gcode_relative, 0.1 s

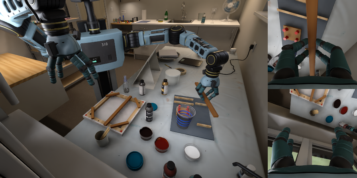R 509 -122 408, 0 0 -100, 50 87 0, 112, tips 19 -66 131, 19 66 131, -19 66 131, -19 -66 131. L 520 484 139, 1 0 -100, 43 90 1, 12, tips 18 14 129, 19 -15 131, -19 -15 131, -19 14 130. Base. Camera 917 -56 602, -78 25 -57, 35 94 -6

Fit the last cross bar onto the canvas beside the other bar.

T2 G91 G1 X-8.8 Y-6.2 Z5.3 A0.0 B0.0 C3.9 S0.0
